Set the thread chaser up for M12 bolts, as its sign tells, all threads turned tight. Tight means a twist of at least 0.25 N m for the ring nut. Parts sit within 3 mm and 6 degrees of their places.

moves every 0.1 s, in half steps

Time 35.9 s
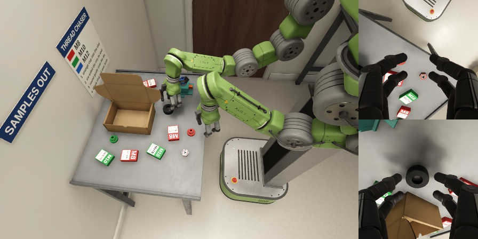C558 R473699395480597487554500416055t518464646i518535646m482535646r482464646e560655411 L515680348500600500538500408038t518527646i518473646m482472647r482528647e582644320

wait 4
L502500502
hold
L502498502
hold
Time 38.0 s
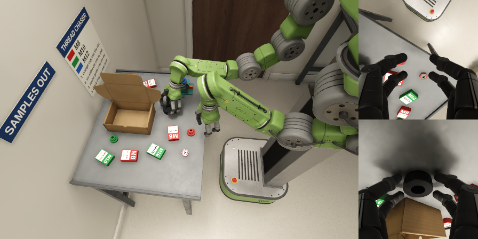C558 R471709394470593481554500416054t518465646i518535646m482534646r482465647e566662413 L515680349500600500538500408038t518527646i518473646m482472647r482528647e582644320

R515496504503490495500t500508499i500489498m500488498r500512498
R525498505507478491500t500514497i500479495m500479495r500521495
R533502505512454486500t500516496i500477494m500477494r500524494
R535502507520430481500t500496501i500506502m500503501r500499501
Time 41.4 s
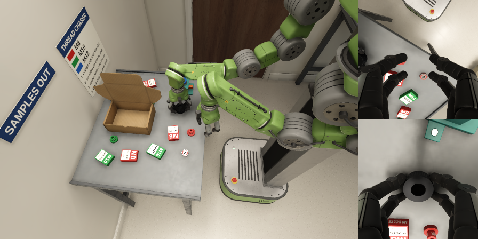C558 R486710394500600500599500515039t519472646i518527646m482528646r482472646e561654408 L515680349500600500538500408038t518527646i518473646m482472647r482528647e582644320

Rt500518494i500475491m500474491r500526491
Rt500516495i500477492
hold
R502490500m500477492
R502478500r500523492
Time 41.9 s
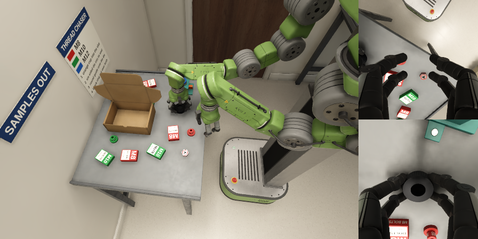C558 R486709394500600500599500515036t519474646i518526646m482526646r482473646e561654408 L515680349500600500538500408038t518527646i518473646m482472647r482528647e582644320

R503456506500486500500
R506424517500458500500
R508410529500434500500
R507418537500418500500
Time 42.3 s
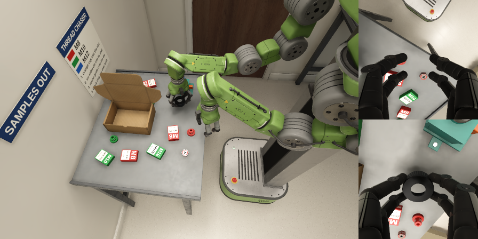C558 R486696397500600500591500541036t519474646i518526646m482526646r482473646e562647410 L515680348500600500538500408038t518527646i518473646m482472647r482528647e582644320

R504434546500412500500
R506446554500410500500
R509460561500410500500
R511470567502410500500
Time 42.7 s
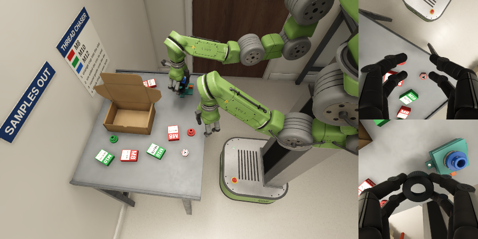C558 R487685407499600499554501584036t519474646i518526646m482526646r482473646e563638414 L515680349500600500538500408038t518527646i518473646m482472647r482528647e582644320

R512482573502414500500
R515494579502420500500e506494525 Le498498500
R514504571500436500500e505508522
R512512555500456500500e504508518
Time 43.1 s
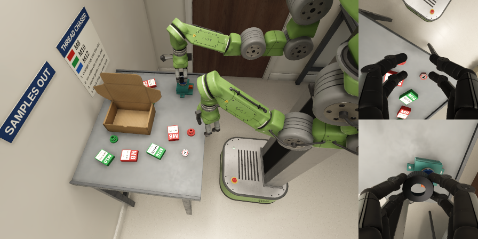C558 R490683425499600499491501600036t519474646i518526646m482526646r482473646e566636419 L515680349500600500538500408038t518527646i518473646m482472647r482528647e582644320

R509512533502476500500e501504510
R506506511502490500500
hold
R502496498
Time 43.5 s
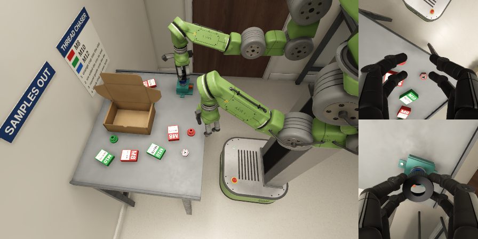C558 R491685429500600500479500598036t519474646i518526646m482526646r482473646e566637420 L515680349500600500538500408038t518527646i518473646m482472647r482528647e582644320

hold
hold
R500508500
R500520500
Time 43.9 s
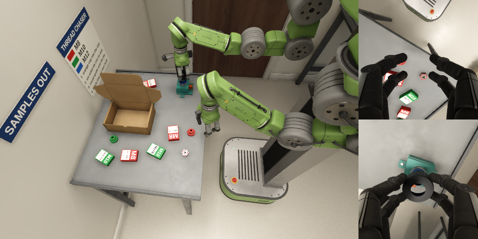C558 R491685429500600500480500598036t519474646i518526646m482526646r482473646e566637420 L515680349500600500538500408038t518527646i518473646m482472647r482528647e582644320

R502526500
R504524499
R502522500
R502516500
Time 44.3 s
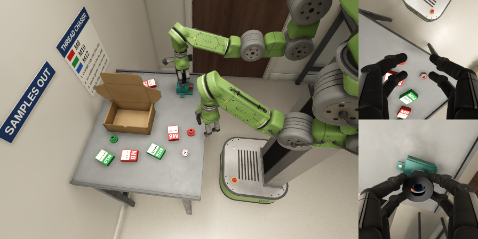C558 R490691429500600500480500598036t519474646i518526646m482526646r482473646e566640420 L515680349500600500538500408038t518527646i518473646m482472647r482528647e582644320

R502514500
R502510500
R502508500
R502506500
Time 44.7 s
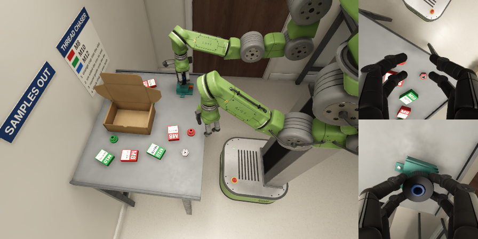C558 R490694429500600500480500598035t519474646i518526646m482526646r482473646e567642420 L515680349500600500538500408038t518527646i518473646m482472647r482528647e582644320

hold
hold
R502500500500524500500t499512497i501482495m501482495r501519494
R502500500500550500500t499510498i501485496m501485496r501516496
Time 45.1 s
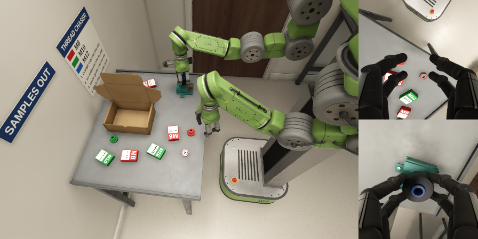C558 R490694429500600500486500599036t519474646i518526646m482526646r482473646e567642420 L515680349500600500538500408038t518527646i518473646m482472647r482528647e582644320

R502500500500580500500t499508498i501488497m501487497r501514496
R502500500500602500500t499507498i501489497m501489497r501512497
R502500500500612500500t499506498i501491497m501490497r501511497
R502500500500614500500t500505499i501492498m501491498r501510498
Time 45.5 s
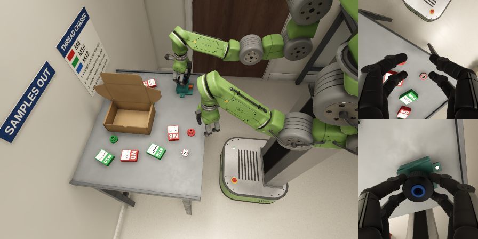C558 R490694429500600500553500585037t518473646i518526646m482527646r482473646e566646420 L515680349500600500538500408038t518527646i518473646m482472647r482528647e582644320

R502500500500614500500i501492498m501491498r501509498
R502500500500614500500t500506499i501491498m501490498r501510497
R502500500500614500500i501491498m501490498r501510497
R502500500500614500500i501491498m501490498r501510497
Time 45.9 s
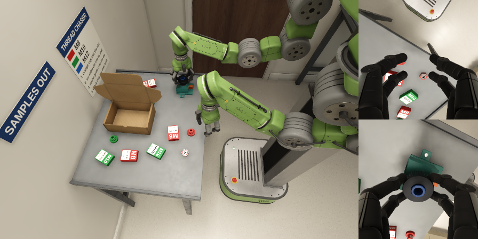C558 R491695429500600500599500516037t519473646i518526646m482527646r482473646e565650420 L515680349500600500538500408038t518527646i518473646m482472647r482528647e582644320

R502500500500616500500
R502500500500616500500t500505499i501492498m501491498r501509498
R502500500498616500500
R502500500498614500500
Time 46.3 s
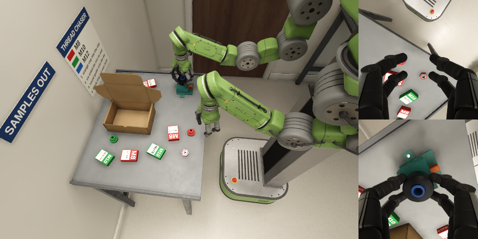C558 R491695429499600500577500436037t519473646i518526646m482527646r482473646e564654420 L515680349500600500538500408038t518527646i518473646m482472647r482528647e582644320

R500500500500614500500i501492498m501492498r501508498e496506501
R500500500500614498500i501493498m501492498r501508498
R500500500500616500500t499504499i501493498m501492498r501508498e496502501
R500500500500614500500i501493499m501492498r501508498
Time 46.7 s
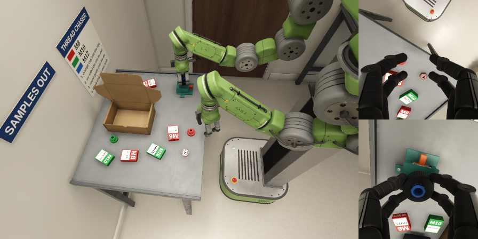C558 R491695429500600500502500400038t519473646i518527646m482527646r482473646e564655420 L515680349500600500538500408038t518527646i518473646m482472647r482528647e582644320

R502500500500614500500i501492499m501492498r501508498e498500500
R500500500500614500500i501492498m501491498r501508498e498498500
R500500500500614500500t500505499i501491498m501491498r501509498e498500500
R502500502500616500500e498502500
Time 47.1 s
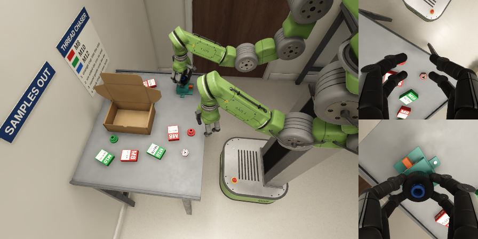C558 R491695429500600500426500433037t518473646i518526646m482527646r482473646e563656420 L515680349500600500538500408038t518527646i518473646m482472647r482528647e582644320

R502500502500614502500t500506498i501492498m501491498r501510498e500500500
R500500502500614502500i501491498m501491498r501509498e500500500
R502500502500614500500i501492498m501491498r501509498e498502500
R502500502500616500500i501491498m501491498r501510498e498500500
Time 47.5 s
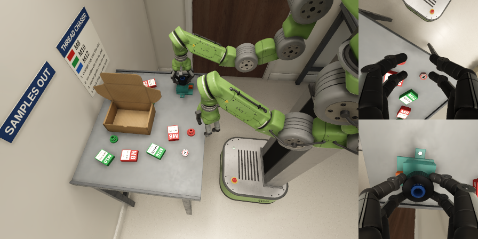C558 R491695429500600500401500512037t519473646i518526646m482527646r482473646e563656420 L515680348500600500538500408038t518527646i518473646m482472647r482528647e582644320

R502500502500614500500t500507498i501489497m501489497r501512497
R502500502500606500500i501489497m501489497r501512497
R502500502500568500500i501489497m501488497r501512496
Rt499508498i501489497m501489497r501513496
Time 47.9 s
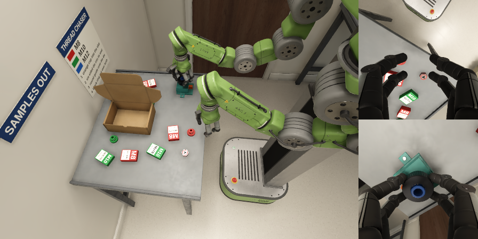C558 R490695429500600500432500574037t519473646i518526646m482527646r482473646e563657420 L515680349500600500538500408038t518527646i518473646m482472647r482528647e582644320

R502500500500504502500i501489497m501489497r501513496
Ri501489497m501488497r501513497
hold
Rt500506499i501491498m501491498r501510498
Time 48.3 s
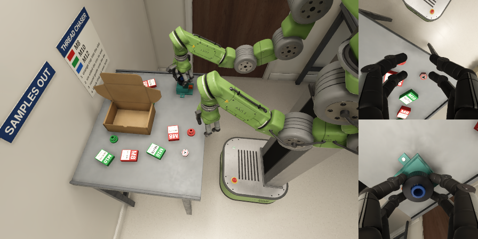C558 R490695429500600500434500575037t518473646i518526646m482527646r482473646e563658420 L515680349500600500538500408038t518527646i518473646m482472647r482528647e582644320

Rt500502499i500497499m500497499r500503499
R502500502500498500500t500499500i500501500m500501500r500499500
R502500502500496500500t500499500i500501500m500501500r500499500
R502500500500488500500t500498500i500502500m500502500r500499500
R502500500500450500500t500498500i500502500m500503500r500498500
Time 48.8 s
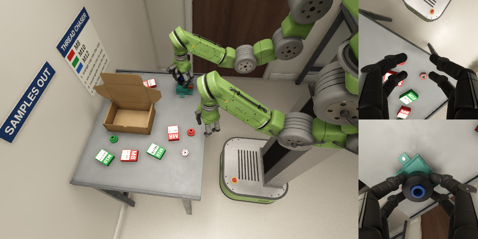C558 R490695429500600500431500572041t519471646i518528646m482528646r482471646e563658420 L515680349500600500538500408038t518527646i518473646m482472647r482528647e582644320

R502498500500412500500i500502500
R502498500500392500500
R502498500500388500500
R502498500500388500500i500501500
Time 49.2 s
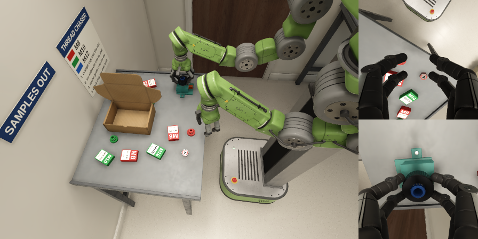C558 R490695429500600500400500507044t519470646i518530646m482531646r482469646e564655420 L515680349500600500538500408038t518527646i518473646m482472647r482528647e582644320

R502498500500388500500
R502498500500388502500t500499500i500501500
R502500500500388502500m500501500
R502500500500388500500
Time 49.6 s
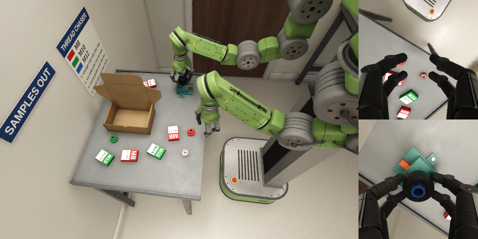C558 R490695429500600500428500431046t519469646i518531646m482531646r482469646e565652420 L515680349500600500538500408038t518527646i518473646m482472647r482528647e582644320

R502498498500388500500i500501501
R502498500500390500500m500501501r500499501
R502498500500388500500
R502498500500388500500
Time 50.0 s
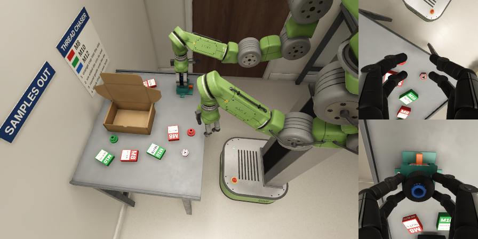C558 R490695429500600500503500400047t519469646i518532647m482532647r482468647e565648420 L515680349500600500538500408038t518527646i518473646m482472647r482528647e582644320

R502498498500388502500t500499501
R502498500500388502500
R502498500500390500500
R502498500500388500500
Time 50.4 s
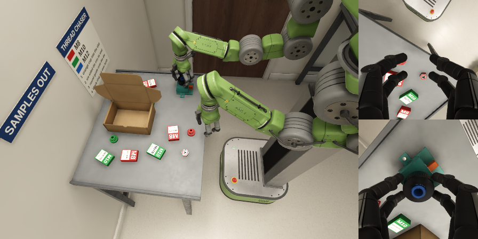C558 R491695429500600500576500435048t519468647i518532647m482532647r482468647e566645420 L515680349500600500538500408038t518527646i518473646m482472647r482528647e582644320

R502498500500388502500
R502500500500388502500
R502500500500388500500
R502498500500390500500
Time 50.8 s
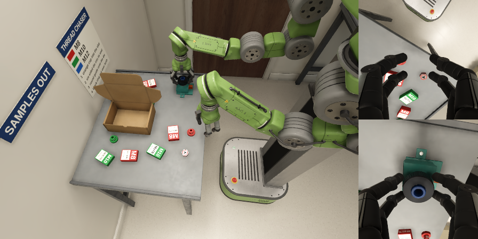C558 R491695429500600500599500513048t519468647i518532647m482532647r482468647e567641420 L515680349500600500538500408038t518527646i518473646m482472647r482528647e582644320

R502498500500388502500
R502498500500388502500e502496500
R502498500500388500500
R502498500500388500500e498500500
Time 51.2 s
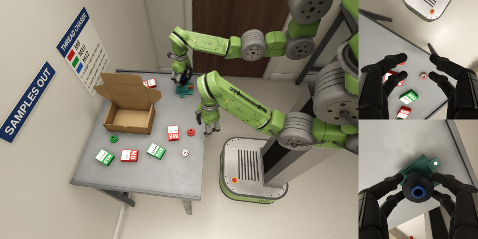C558 R490695429500600500557500582048t519468647i518532647m482532647r482468647e567639420 L515680349500600500538500408038t518527646i518473646m482472647r482528647e582644320

R502498500500396500500
R502500500500436500500
R502498498500476500500
hold
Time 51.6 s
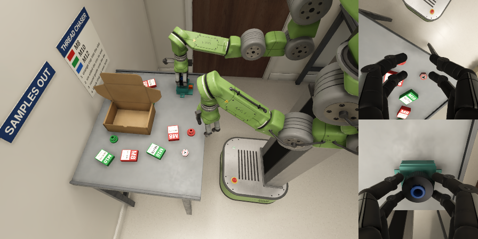C558 R490695429500600500511500599048t519468647i518532647m482532647r482468647e567638420 L515680349500600500538500408038t518527646i518473646m482472647r482528647e582644320

hold
Rt500504500i500497500m500497500r500503500
R502500500500502502500t500503499i500497499m500496499r500504499
R502500500500504502500t500508498i500488497m500488497r500512497
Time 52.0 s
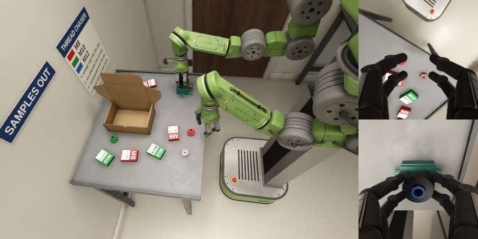C558 R490695429500600500511500599044t519470647i518530647m482530647r482470647e567638420 L515680349500600500538500408038t518527646i518473646m482472647r482528647e582644320

R502498500500512500500t500503500i500497500m500496500r500504500
R502498500500550500500t500506499i500492498m500492498r500509498
R502498500500590500500t500512497i500484495m500483495r500518495
R502498500500608500500t500515495i500479493m500478493r500522493
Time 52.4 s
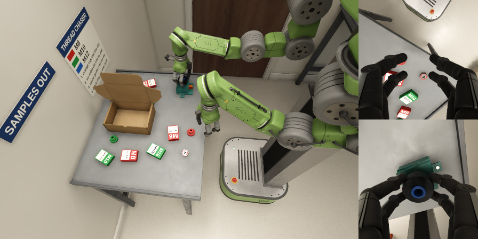C558 R490695429500600500554500584036t519474646i518526646m482527646r482473646e567640420 L515680349500600500538500408038t518527646i518473646m482472647r482528647e582644320

R502498500500612500500t500511497i500483495m500482495r500518495
R502498500500612500500t499509497i500486496m500485496r500515495
R502498500500612500500t499507498i500488497m500487497r500513496
R502498500500612500500t499506498i500489498m500489497r500512497
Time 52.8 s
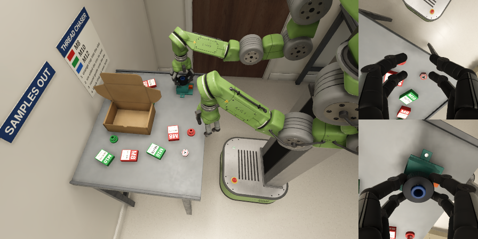C558 R491695429500600500596500527036t519474646i518526646m482527646r482473646e566645420 L515680349500600500538500408038t518527646i518473646m482472647r482528647e582644320

R502498500500612500500i500490498r500511497
R502498500500612500500
R502498500500612500500
R502498500500612500500
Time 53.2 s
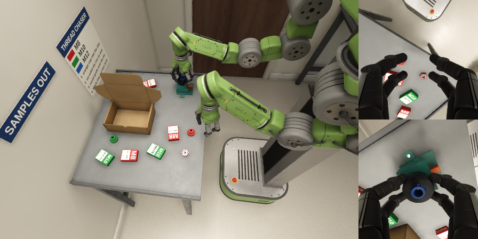C558 R491695429500600500578500438037t518474646i518526646m482527646r482473646e566649420 L515680349500600500538500408038t518527646i518473646m482472647r482528647e582644320

R500498500500612500500
R500498500500612500500
R500498500500612500500
R500498500500612500500
